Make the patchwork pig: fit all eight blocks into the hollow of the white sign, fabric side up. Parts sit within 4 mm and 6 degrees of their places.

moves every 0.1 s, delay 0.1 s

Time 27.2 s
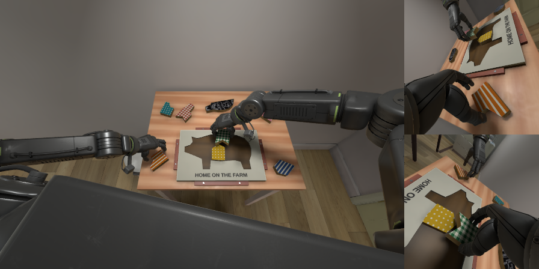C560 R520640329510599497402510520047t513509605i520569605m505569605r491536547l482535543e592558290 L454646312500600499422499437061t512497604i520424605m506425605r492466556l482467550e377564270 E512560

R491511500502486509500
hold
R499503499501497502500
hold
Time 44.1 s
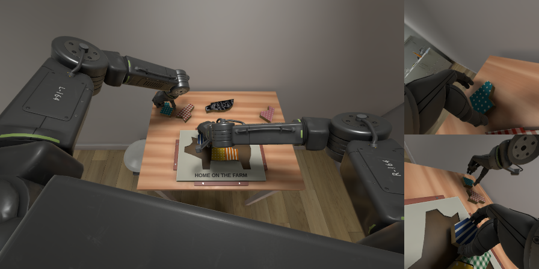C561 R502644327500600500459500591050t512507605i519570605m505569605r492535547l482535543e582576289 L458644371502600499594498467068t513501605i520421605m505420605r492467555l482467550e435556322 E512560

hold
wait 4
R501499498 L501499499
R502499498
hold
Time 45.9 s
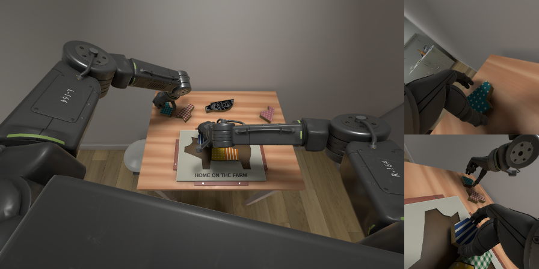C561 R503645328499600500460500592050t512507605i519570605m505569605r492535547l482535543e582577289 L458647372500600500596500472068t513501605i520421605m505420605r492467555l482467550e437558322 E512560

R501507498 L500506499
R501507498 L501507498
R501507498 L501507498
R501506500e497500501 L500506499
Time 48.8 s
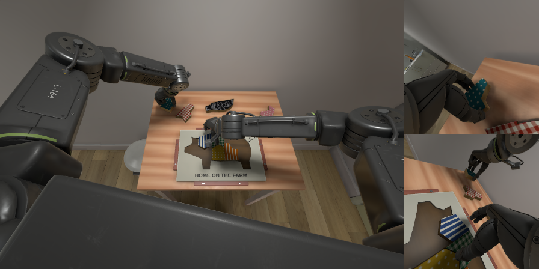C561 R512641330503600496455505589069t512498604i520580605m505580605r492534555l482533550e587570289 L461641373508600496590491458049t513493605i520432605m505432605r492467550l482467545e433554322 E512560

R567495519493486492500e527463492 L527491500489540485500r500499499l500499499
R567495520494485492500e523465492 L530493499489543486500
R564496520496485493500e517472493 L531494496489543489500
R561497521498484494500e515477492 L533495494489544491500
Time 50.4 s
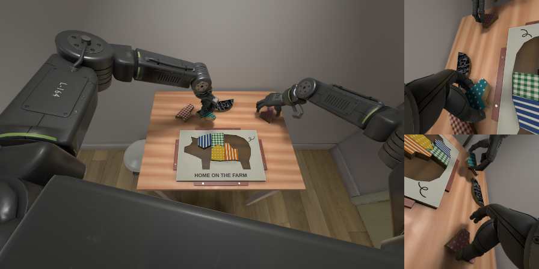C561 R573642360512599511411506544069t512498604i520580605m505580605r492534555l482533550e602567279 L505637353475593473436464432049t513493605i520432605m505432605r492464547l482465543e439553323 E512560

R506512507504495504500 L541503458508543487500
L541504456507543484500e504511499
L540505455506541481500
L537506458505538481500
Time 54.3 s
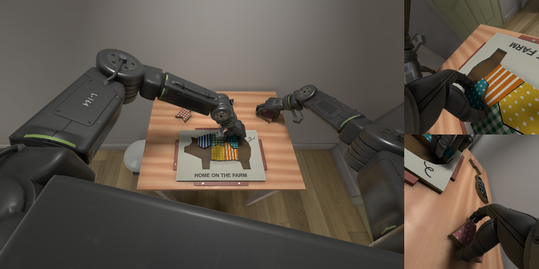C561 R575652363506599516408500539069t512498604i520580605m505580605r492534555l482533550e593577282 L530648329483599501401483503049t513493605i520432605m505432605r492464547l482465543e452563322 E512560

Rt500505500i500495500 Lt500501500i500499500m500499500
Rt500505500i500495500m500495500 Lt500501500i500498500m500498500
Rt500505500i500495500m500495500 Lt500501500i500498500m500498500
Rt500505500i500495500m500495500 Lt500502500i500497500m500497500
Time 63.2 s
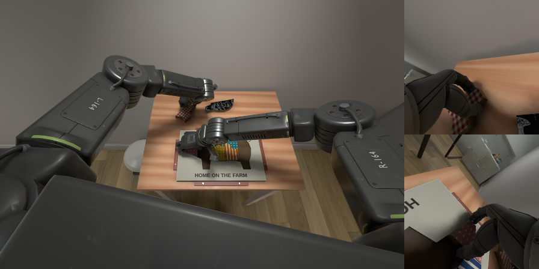C561 R488649319501598519400501503062t512502604i520577605m506576605r492534553l482534548e574572294 L484651375500600500579500439025t513480604i520443605m506442605r492467552l482467548e453566322 E512560

R511474501500503500500l500500501 L499471497498505497500r500500498l500500498e484477505
R523478504499506500500l500500501 L498469495496512495500
R534487507498509500500 L497471492494519494500r500500498l500500498
R546494512498512500500 L496479488491528493500
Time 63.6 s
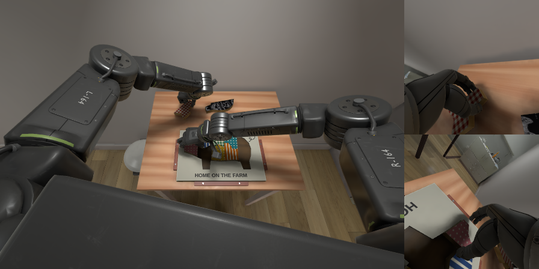C561 R490643319502598519400501505062t512502604i520577605m506576605r492534556l482533550e579568294 L484645375502600499578498437025t513480604i520443605m505442605r492467550l483467546e448559323 E512560

R554497515498515500500e537490484 L497486485489535492500
R555499518497517500500 L498491482488539493500r499499499l500499499
R553499520497517501500 L500493479488541495500e469489495
R548499522497518501500 L501495475489541497500e475490495
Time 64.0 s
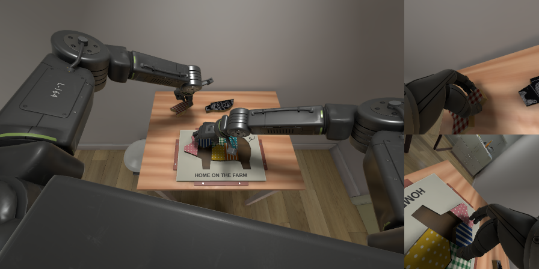C561 R507641324504599515402501521062t512502604i520577605m506576605r492534556l482533550e590565289 L483638371507599486550484415025t513480604i520443605m505442605r492466549l482467544e435553323 E512560

R543500523497518501500 L503496472490541498500e479491495
R536500525497518501500 L505497469492541499500r500499499l500499499e484492496
R531500526497518501500 L507498467494541500500
R524499528498518501500 L509499464496541500500
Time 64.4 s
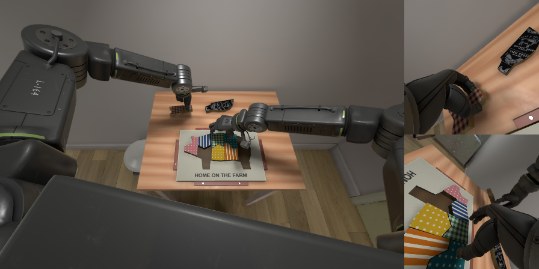C561 R521641331505599511408500540062t512502604i520577605m506576605r492534556l482533550e597563285 L484637362500596473507473404025t513480604i520443605m505442605r491466548l482466543e427550321 E512560

R518499529498518501500 L511499461498542501500
R512499530498518501500 L513499457500542500500
R506499531498518502500 L514500454501542500500
R500499533498518502500 L515500451503541499500e490505496
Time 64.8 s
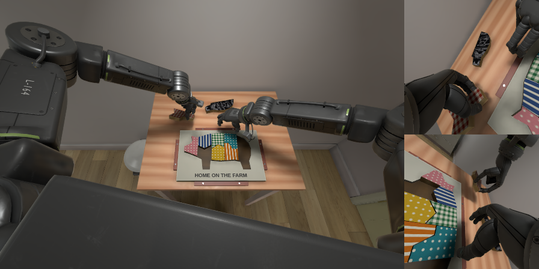C561 R527641340505600507417501555062t512502604i520577605m506576605r492534556l482533550e598564284 L486637352488595473469470410025t513480604i520443605m505442605r492465547l482465543e423548320 E512560

R495499534499518502500 L515501449504541497500
R489499536499518502500 L517501446505541495500
R482499537499518502500e465507518 L518501443505541493500
R476499538499518502500 L520502440505541491500
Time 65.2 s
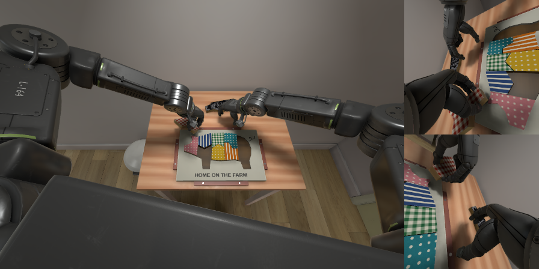C561 R527640352504600503431500572062t512502604i520577605m506576605r492534556l482533550e592566287 L491636335479597486427475436025t513480604i520443605m505442605r492465547l482465543e420549318 E512560

R470500539499517502500 L521503438505541489500
R466504539499517502500 L521505438505539487500
R465508537499516502500 L520507441503536486500
R468511530500513502500 L517510450502530487500
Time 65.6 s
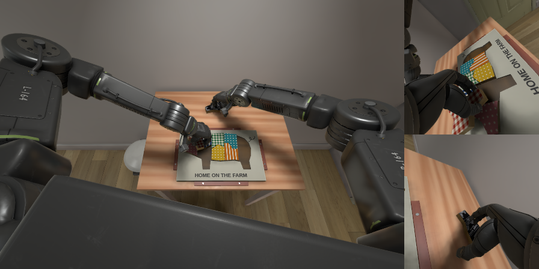C561 R520641363502600501444501583062t512502604i520577605m506576605r492534556l482533550e578570294 L497638319484599499406485469025t513480604i520443605m505442605r492465547l482465543e418553318 E512560

R474513522500510502500 L513513462501522490500
R484510512 L508511476500513493500
L505506487
R497502501
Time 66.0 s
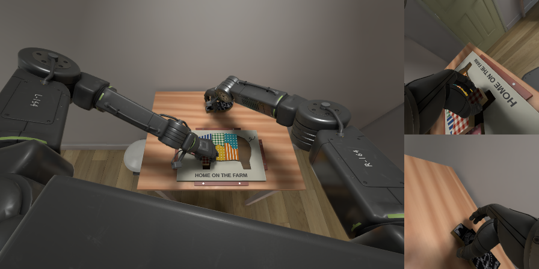C561 R510645373500600499457501590062t512502604i520577605m506576605r492534556l482533550e562574296 L503642304499600505400499501025t513480604i520443605m505442605r492465547l482465543e419559317 E512560

hold
R500499499
hold
hold
hold
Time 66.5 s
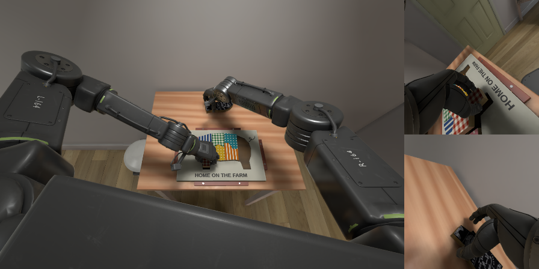C561 R509646374500600499458500591062t512502604i520577605m506576605r492534556l482533550e560575296 L504642303501600504400501503025t513480604i520443605m505442605r492465547l482465543e419560317 E512560

R501500499t500506500i500495500m500495500 L500501499
R502501499501500500500 L500502499
R502503500i500495500m500495500 L500504499
R502504499t500501500i500499500m500499500 L501506499
R501505499t500507500i500496500m500497500r500500499l500500499 L501507499
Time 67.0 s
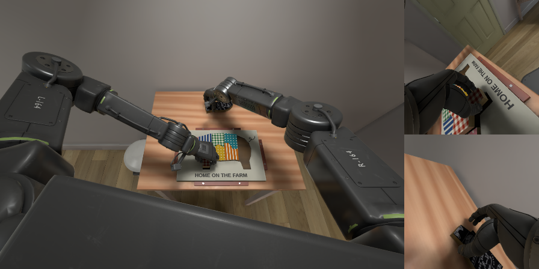C561 R509647374500600500458500591052t513507604i520572605m506571605r492534556l482533550e560575296 L504643303501600504400501503025t513480604i520443605m505442605r492465547l482465543e419560317 E512560

R501505498t500502500i500497500 L501507499
R500506498t500507500i500496500m500496500 L501507499t503477493r500499500
R500506498t500499500i500499500m500499500 L501507500
R500506499r500500501 L501507500
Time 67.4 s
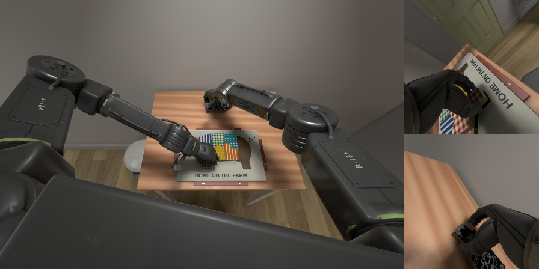C561 R509648374500600500458500591045t513511604i520569605m506569605r492534555l482533550e559576296 L504646303501600504400501503025t513480604i520443605m505442605r492465547l482465543e419562316 E512560

R501505499 L500507499
R501505498 L500507499
R501504498 L500506499
R500504498 L500505499
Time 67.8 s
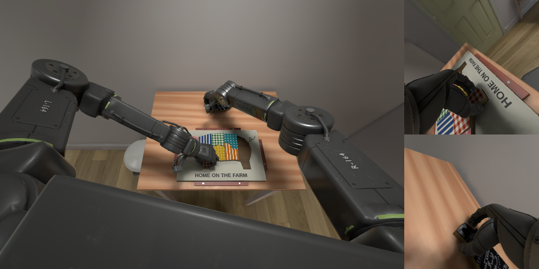C561 R509651374500600500458500591046t513510604i520568605m506569605r492534556l482533550e558577295 L504648303501600504400501503025t514480604i520443605m505442605r492464547l482465543e419564316 E512560

R500502498
hold
hold
hold
hold
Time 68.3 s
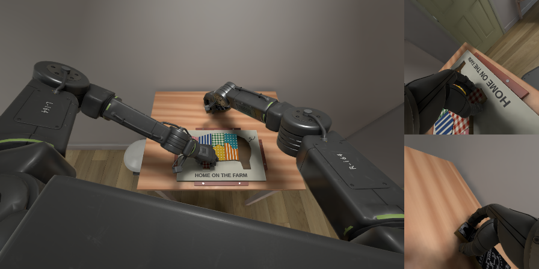C561 R509652374500600500458500591046t513510604i520568605m506569605r492534556l482533550e557578295 L504649303501600504400501503025t514480604i520443605m505442605r492464547l482465543e419565316 E512560

hold
R501498498
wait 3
Rt500503500i500497500m500497500e499505498 Lt501483496i498508498m500509497
Rt500505500i500495500m500495500 Lt500494499i499503499m500503499
Ri500495500m500495500 Lt500501500i500499500m500499500
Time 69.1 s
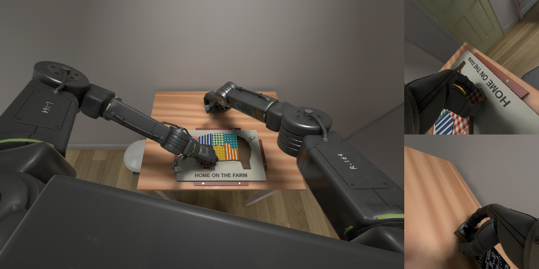C561 R510652374500600500458500591046t512510604i520568605m506569605r492534556l482533550e557578295 L504649303501600504400501503025t514480604i520443605m505442605r492464547l482465543e419565316 E512560

Rt500505500i500495500m500495500 Lt500501500
Rt500504500i500495500m500495500 Lt500501500i501498500m500498500
Rt500504500i500495500m500495500 Lt500502500i500498500m500498500
Rt500504500i500495500m500495500 L501500498t500505500i500494500m500494500r500501501l500500501
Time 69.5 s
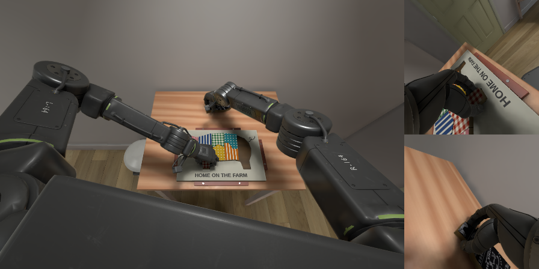C561 R510652374500600500458500591033t513516604i520561605m506562605r492534556l482533550e557579295 L504649303501600504400501503029t513482605i520441605m505440605r492464547l482465543e419565316 E512560

Rt500499500i500495500m500499500 Lt500509500i500491500m500491500r500501504l501502502
Rt500501500i500499500m500499500 Lt499507500i500492500m500493500r500501503l500502504
R501499498t501512498i499496499m499494498r500500499 Lr500501506l500501503
Rt502525493i499491497m499489496r500500497l500500498 Ll500500502
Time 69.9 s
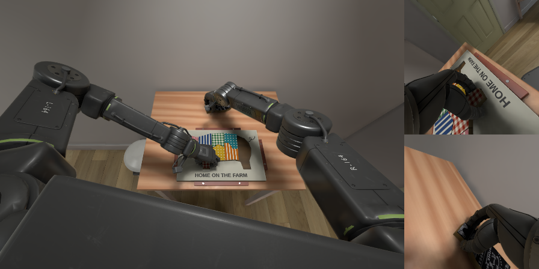C561 R510651374500600500458500591030t512516605i520557606m506559606r492534556l482533550e557579295 L504649303501600504400501503044t513489605i520433605m505432606r492465550l482467545e419565316 E512560

R501498498t503531489i498486496m499486494l501500498 L500498499l500500501
R500493498m500486494 L500493499r500500502l500500501
R501486497i498485495m500484494r500500498l501501498e508498500 L500487500l500500501
R503478493500498500500r500500498e519496500 L497479502500498500500l500500501
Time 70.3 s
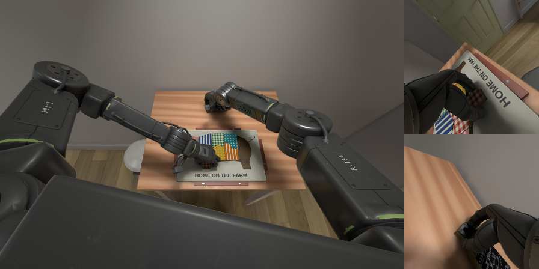C561 R510651374500600500458500591026t513520604i519558605m505559605r492534553l483533548e557579295 L504649303501600504400501503047t513491605i520431605m505431606r492466554l482467547e419565316 E512560

R506472488500495499500r500500498l500500498e530491499 L493475506500496500500l500500501e491477499
R512471476501488499500r500500498l500500498e544488497 L485479513500491500500l500500501e482480495
R518473463501481499500 L476487522500487500500l501500501
R525479447501473499500r500500498l500500498 L465494532499481500500l501500502
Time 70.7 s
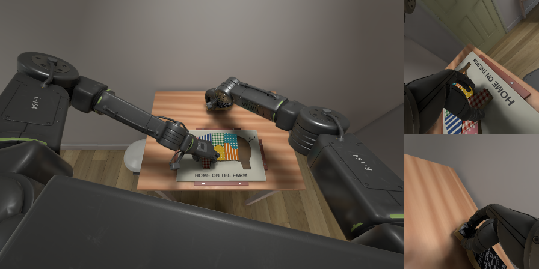C561 R511644371501600501453500588026t513519604i519557605m506558605r492534551l482533546e566577294 L502642305501600504400501499047t513491605i520431605m505431606r492466555l482467548e416559316 E512560

R530485435500467499500 L456498541499477500500
R534491428500463499500r499501498l500501499 L451497546498474500500
R535495424501461499500 L448494548498473500500
R536498423501460500500 L448490548499473500500
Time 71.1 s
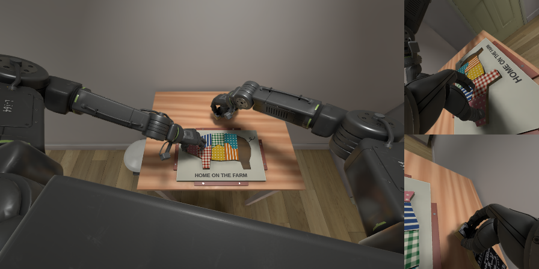C561 R518639357502600502431499573026t513519604i519557605m506558605r492534549l482533544e588573288 L491641315500600503402501480047t513491605i520431605m505431606r492466555l482467550e404556309 E512560

R536500423501460500500e550491462 L448487548499473500500e469491473
R536500424500460500500r500501499l500501499 L450486546499474500500e473496473
R535500425501461500500 L453487542499475500500e479498477
R534502427501462500500 L461489534499480500500e483498481
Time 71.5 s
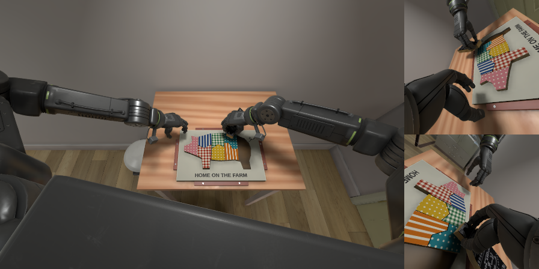C561 R531638330501600505405499532026t513519604i519557605m506558605r491535548l482534543e605570276 L473637333500600501414501449047t513491605i520431605m505431606r492466555l482467550e393553300 E512560

R531504432500465501500 L471492525500485500500e490499488
R526508445500471501500 L483494515
R519511459500478501500
R512510475500486500500 L497498502500498501500
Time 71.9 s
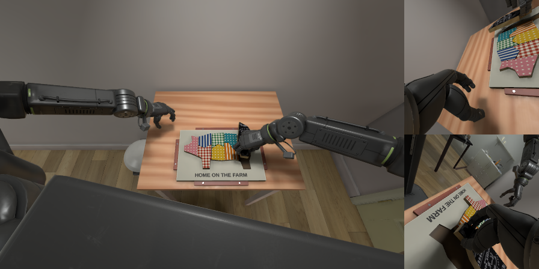C560 R541639309499600507400499494026t513519604i519557605m506558605r491535547l482535543e615569264 L462635342501600500425500433047t513491605i520431605m505431606r492466555l482467550e389552295 E512560

R506506486
L500500499
hold
R500500498499500500500
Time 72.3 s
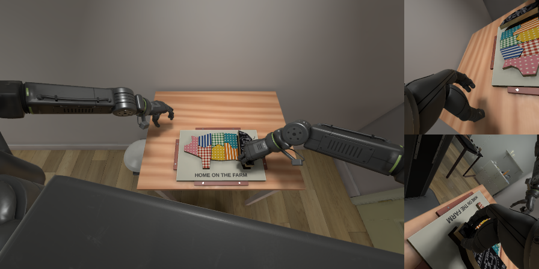C560 R543642303498600507402499482026t513519604i519557605m506558605r491535547l482535543e616570260 L461634343500600500427500432047t513491605i520431605m505431606r492466555l482467550e389552295 E512560

hold
hold
hold
R499501500501501500500
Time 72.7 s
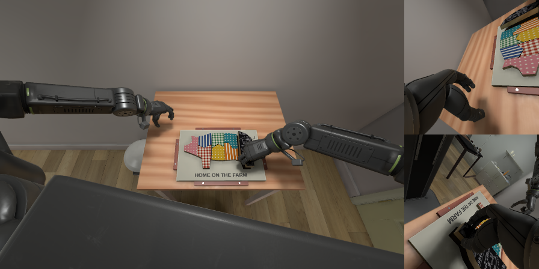C560 R543642303498600506402499482026t513519604i519557605m506558605r491535547l482535543e616570260 L461634343500600500427500432047t513491605i520431605m505431606r492466555l482467550e389552295 E512560

R499504500502501500500
R499506499
R499507499t501529490r500501499
R500507499
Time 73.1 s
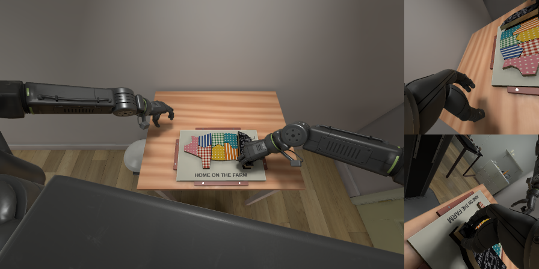C560 R543643303498600507401499483026t513519604i519557605m506558605r491535547l482535543e616570260 L461634343500600500427500432047t513491605i520431605m505431606r492466555l482467550e389552295 E512560

R500507499
R500507499
R499507499
R499507499
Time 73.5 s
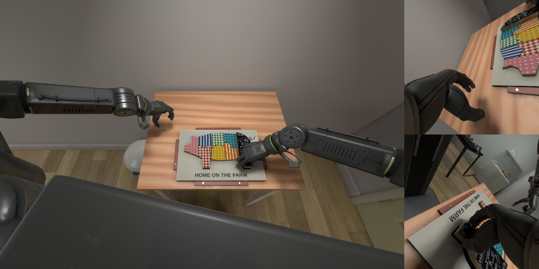C560 R543645303498600507401499483026t511519604i519557605m506558605r492536547l482535543e616572260 L461634343500600500427500432047t513491605i520431605m505431606r492466555l482467550e389552295 E512560

R499507499t504529489i499486496
R500507499
R500506499
R500505499
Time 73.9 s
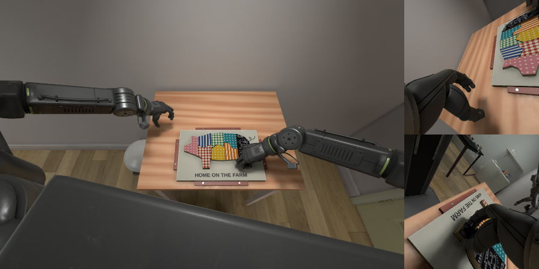C560 R543648303498600507401499483026t512519604i520557605m506558605r492536547l482535543e615573261 L461634343500600500427500432047t513491605i520431605m505431606r492466555l482467550e389552295 E512560

hold
hold
R500500499
hold
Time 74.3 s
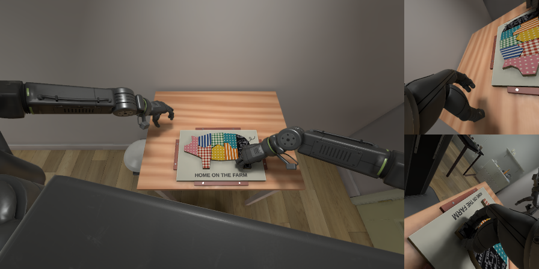C560 R543649303498600507401499483026t512519604i520557605m506558605r492536547l482535543e615574261 L461634343500600500427500432047t513491605i520431605m505431606r492466555l482467550e389552295 E512560

hold
hold
hold
R500500500
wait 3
Rt502518495i499492498m499490497
R500499499t500503500i500499500m500498500
Rt500499500i500501500m500501500
Rt500499500i500502500m500501500
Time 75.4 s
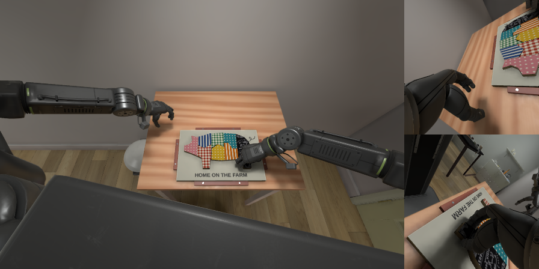C560 R543649303498600507401499483026t512519604i521557605m506559606r492536547l482535543e615574261 L461634343500600500427500432047t513491605i520431605m505431606r492466555l482467550e389552295 E512560

Rt500499500i500502500m500502500
R500499499t500498500i500503500m500503500
R500494499t500493499i500507500m500507499r500499502l500499502
R500488500t500490499i500512500m500511499r500499503l500499503
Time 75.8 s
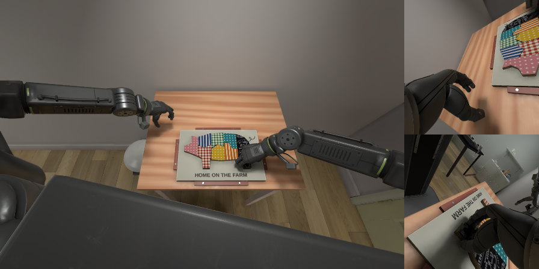C560 R543649303498600507401499483032t512516605i521560605m506561606r492536547l482535543e615574261 L461634343500600500427500432047t513491605i520431605m505431606r492466555l482467550e389552295 E512560

R501479503t500491500i499511500r500498506l500498505
R504474507m499506500l500499503
R508475516499500500500r500500503l500500503
R512477526498501500500r500500502l500500501
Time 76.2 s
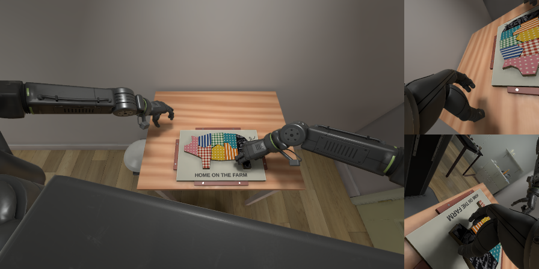C560 R543644304498600507401499483053t512506604i520572605m506572605r492534552l482533547e616571261 L461634343500600500427500432047t513491605i520431605m505431606r492466555l482467550e389552295 E512560

R517471537496502499500r500500502l501500501e495486516
R521460545496502499500r500499502l500500501e493481521
R522453548496502499500
R522452546496502499500r500500501l500500501
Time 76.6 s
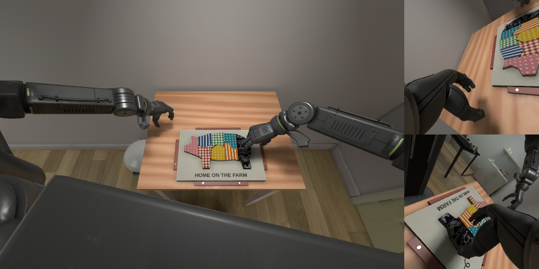C560 R549633317499600504401500485054t512505604i520572605m505572605r492534555l482533548e615567264 L461634343500600500427499432047t513491605i520431605m505431606r492466555l482467550e389552295 E512560

R518459538
R513469528498501499500l501499501
R508481516
hold
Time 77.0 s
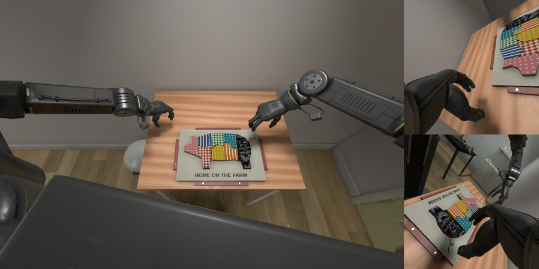C561 R555621328500600500401500486054t512505604i520572605m505572605r492534555l482533550e612562270 L461634343500600500427499432047t513491605i520431605m505431606r492466555l482467550e389552295 E512560

hold
hold
hold
hold
